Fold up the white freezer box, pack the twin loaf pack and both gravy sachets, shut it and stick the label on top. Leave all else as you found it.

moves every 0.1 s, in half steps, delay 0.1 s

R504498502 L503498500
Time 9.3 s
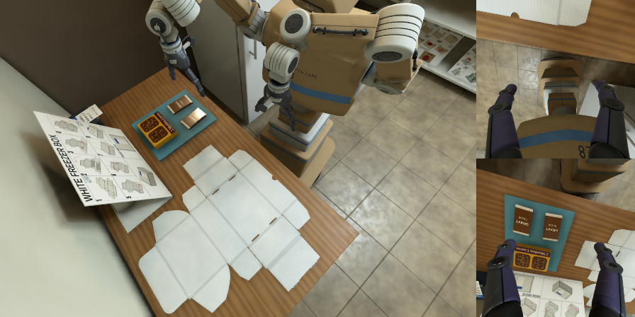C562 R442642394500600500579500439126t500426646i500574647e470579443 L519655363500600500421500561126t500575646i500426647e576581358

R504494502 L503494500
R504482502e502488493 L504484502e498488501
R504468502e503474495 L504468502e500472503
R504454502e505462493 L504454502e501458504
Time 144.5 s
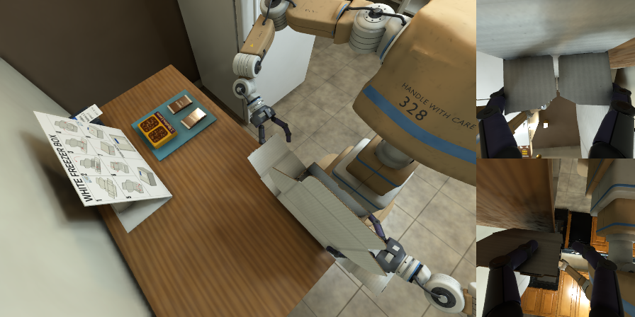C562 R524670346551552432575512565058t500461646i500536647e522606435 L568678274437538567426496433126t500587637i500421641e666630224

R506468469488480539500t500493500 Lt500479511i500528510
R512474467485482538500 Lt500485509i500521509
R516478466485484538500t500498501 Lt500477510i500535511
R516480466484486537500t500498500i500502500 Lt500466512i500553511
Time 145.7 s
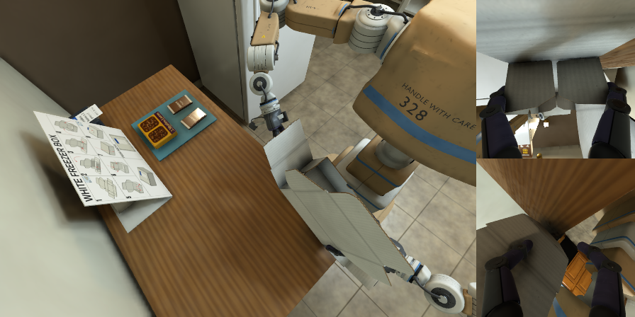C562 R527661330534562429533562571073t500454646i500544647e521604433 L568678275437537568426496433126t500585639i500419641e666631224

R503500503502500499500t500501500i500496500
R499504508503502495500t500506500i500489500
R494508518507506486500t500511499i500481498
R490514526509510480500t500503500i500499500
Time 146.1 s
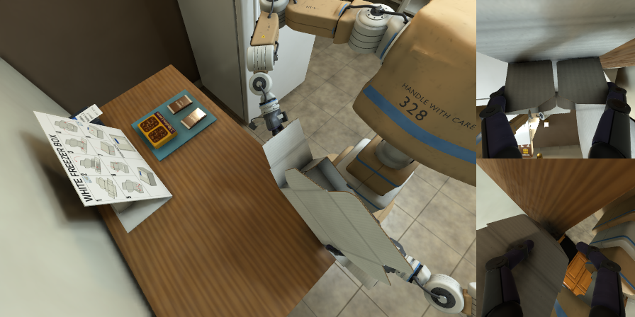C562 R527661331534562430535561571067t500457646i500541647e521604433 L568678275437537568426496433126t500585639i500419641e666631224

R484520531514512476500
R481524534517512473500t500496501i500509501 Lt500467511i500555509
R480526532520512474500t500497500
R481526531518512475500t500499500i500499500
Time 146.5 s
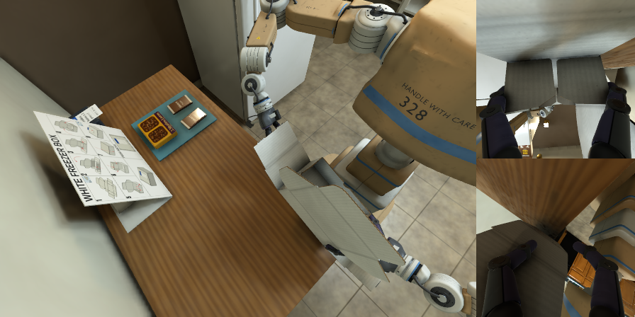C562 R523666337539562432550548573061t500460646i500538647e521604433 L568678275437538568426496433126t500585639i500419641e666631224

R482528525518512480500t500501500i500499500
R485532523514510486500t500502500
R487534519512506490500e486498480
R488534517512504493500e488498479
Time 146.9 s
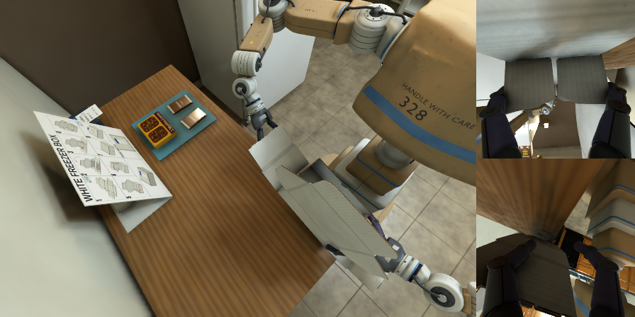C562 R519672342543564436561531573061t500460646i500538647e520606431 L568678275437538568426496433126t500585640i500419641e666631224

R490526513511504494500t500501500e490504482
R496520511507504496500
R498510507
hold
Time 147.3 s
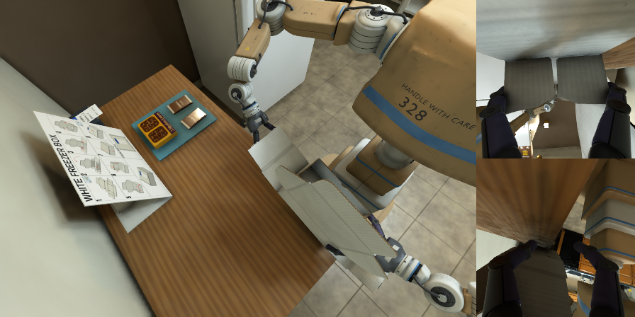C562 R517678345545566440565523573060t500461646i500538647e519606428 L568678275437538568426496433126t500585640i500419641e666631224

hold
hold
R501502504506502501500 L503498500496500498500t500468511i500556509
R499508508510502502500 L503498500492500494500
R496514514515502503500 L501498502491500492500
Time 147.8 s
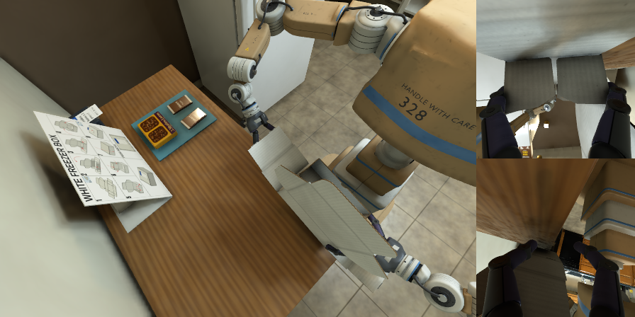C562 R516679346544567440565521573060t500461646i500538647e519606428 L568678275437539567426495433126t500585640i500419641e666630224

R494520518518502503500 L501498502490498490500
R494522521519504505500 L503498503487498490500
R494522521519504505500 L503498503485500489500
R497516518518502503500 L503498503485500489500
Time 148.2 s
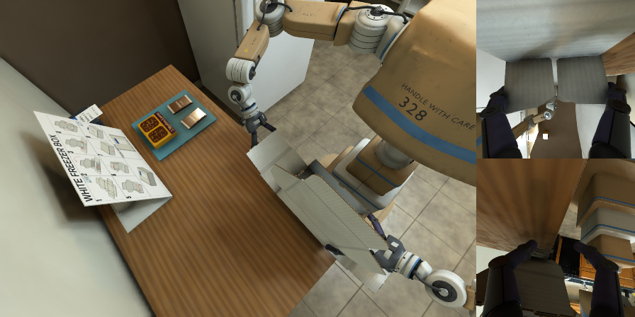C562 R515684350542574448566514573060t500461646i500538647e518606427 L567678275439548563426495433126t500585639i500419641e664627223

R497512513514502501500 L503498500488500489500
L503498500490500490500
L503498500491500492500
L501498502493498495500t500469511
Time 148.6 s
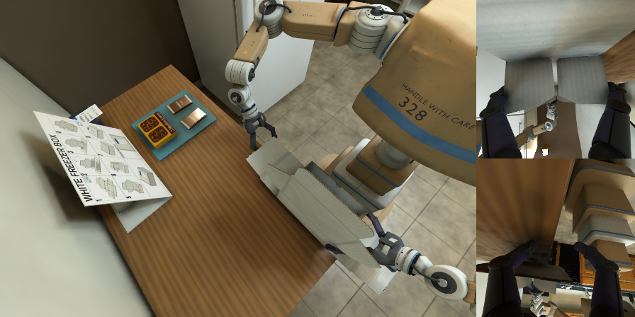C562 R513687353540580454567508573060t500461646i500538647e517606425 L567678275444559558426495433126t500585640i500419641e660623223

R503496500
hold
hold
R504490499505498506500
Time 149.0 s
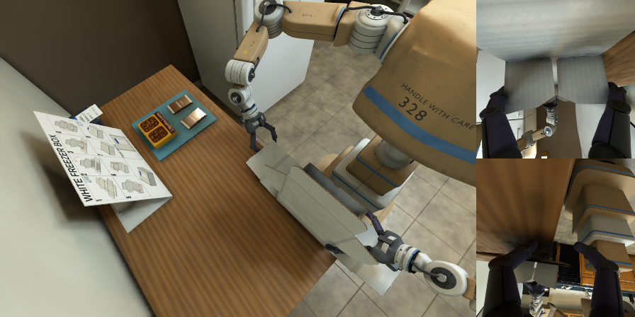C562 R513687353540580454567508573060t500461646i500538647e517606425 L567678275445562556426495433126t500585639i500419641e659622223

R506482498510498512500
R508470494516496523500
R511460491518494532500
R511454485515486540500 Li500557509
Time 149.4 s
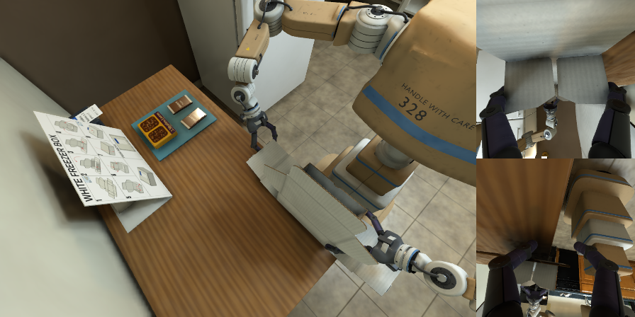C562 R514685353533585460566509575060t500461646i500538647e517604425 L567678275445562556426495433126t500585639i500419641e659622223

R513452481510480541500
R512454477507474541500
R514456476506472539500
R514460473501470536500
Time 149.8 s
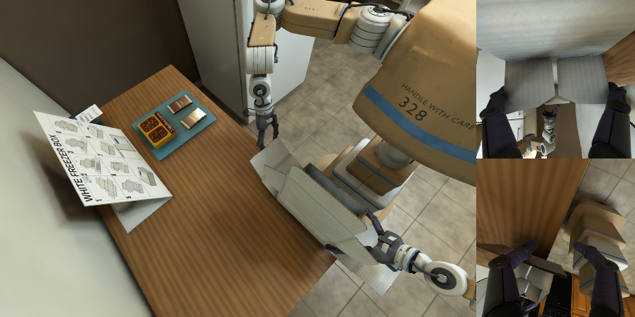C562 R515676350512594469552520583060t500462646i500538647e516600423 L567678275445562556426495433126t500585639i500419641e659622223

R513462471497468531500
R512472477498472523500t500500499
R509480485499482514500
R506490492499490508500 Li500558509
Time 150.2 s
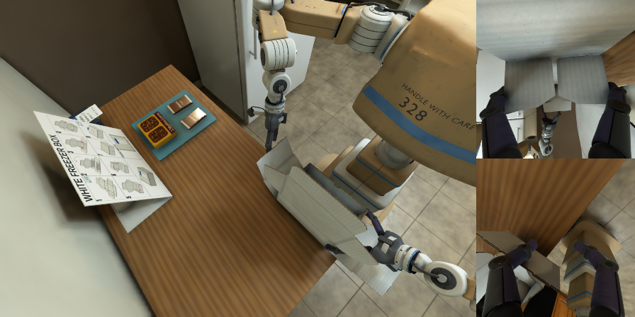C562 R516669344498595469530530591060t500462646i500538647e514596418 L567678275445562556426495433126t500585639i500419641e659622223

hold
hold
Rt500499501
R504496499t500495501i500503500
R506492495498496504500t500494501
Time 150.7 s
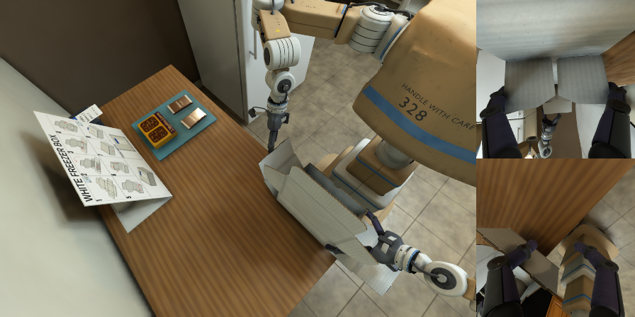C562 R517668343496595468525532592061t500461646i500538647e514596418 L567678275445562556426495433126t500586639i500419642e659622223

R508488488498488510500t500492500i500506500
R514480476494480515500t500493500
R521474465490472519500e496486480
R526474456481470515500
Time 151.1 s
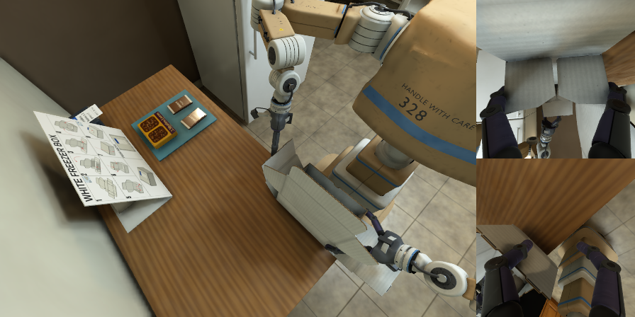C562 R518666340493593465513536592074t500453646i500544647e513595416 L567678275445562556426495433126t500586639i500419642e659622223

R528480452474472509500t500496499i500504500
R526486453466474499500
R523490458464474494500t500496500i500504500
R515494459461476490500t500497500 Lt500470511
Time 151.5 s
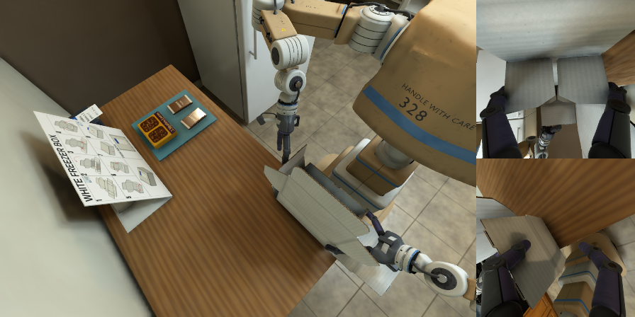C562 R523662330497585447494553585080t500450646i500547647e514596418 L567678275445562556426495433126t500586639i500419642e659622223

R514498457460478489500
R515504452460478489500
R514510447461478493500 L503498500
R510518446467478507500t500499500
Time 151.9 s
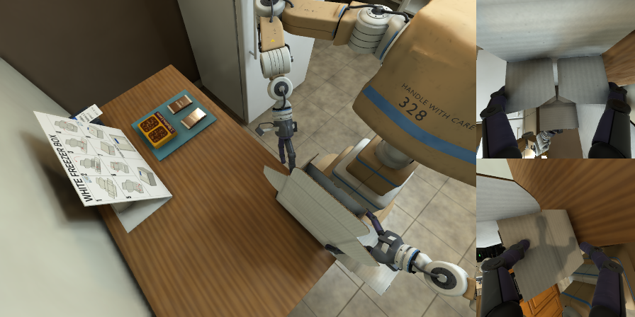C562 R527663320513568428486573566083t500448646i500549647e517603425 L567678275445562556426495433126t500586639i500420642e659622223

R504524448472478520500t500500501
R501530450479482531500
R500534453483484532500
R501532463488488526500t500501500
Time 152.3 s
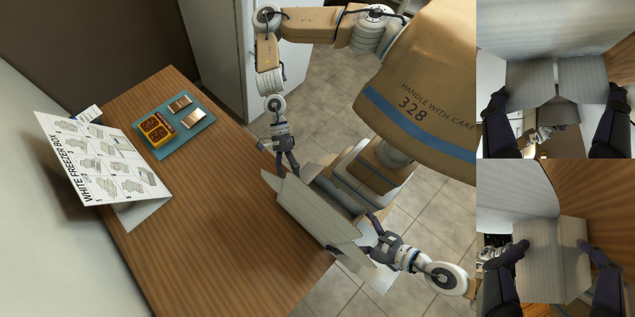C562 R527668309516556418467581549084t500448646i500549647e515609421 L567678275444562556427495432126t500587639i500420642e659622223

R501524473492492519500t500503500
R501514486
R503506495t500504500
R503502500501502502500
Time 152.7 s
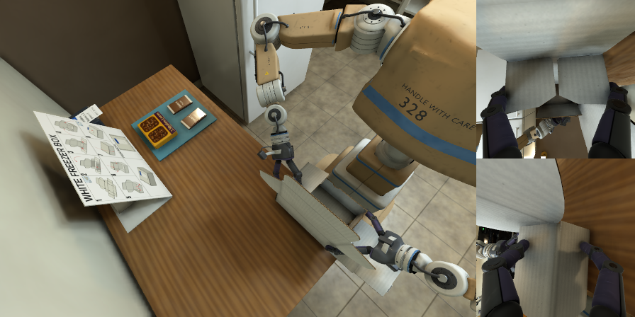C562 R527672305514553416456579542084t500448646i500549647e514614416 L567678275444562556427496432126t500587639i500420642e659622223

R503500500t500505500
Lt500470511i500555508
Rt500505500 Lt500473511i500551509
Rt500505500 Lt500479509i500540510
Lt500482509i500533510
Rt500505500 Lt500484508i500529509
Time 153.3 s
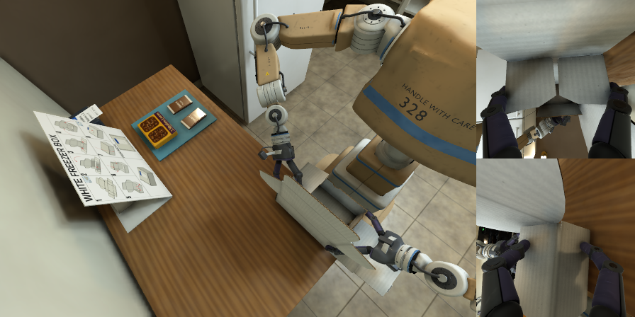C562 R527672304514552416455579542082t500449646i500549647e514614416 L568678275445562556427496432126t500587638i500420642e659622223

Lt500484508i500525509
Rt500505500 Lt500485508i500521508
Li500519508
Lt500486507i500518507
R502502499502504506500 Li500518507
